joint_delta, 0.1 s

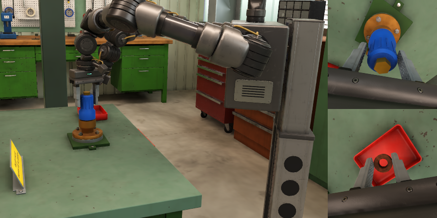R joints 100 16 -113 71 -58 -1 -42, 714 -165 98, 39 6 -92, 15 -99 0, 35. L joints 110 7 -118 70 -73 27 112, 620 128 148, 0 0 -100, 64 77 0, 60. Torso joints 695. Base. Camera 124 1381 499, 16 -95 -27, -98 -18 3

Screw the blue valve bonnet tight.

R500500500500500500500465 L500499499498500501684500
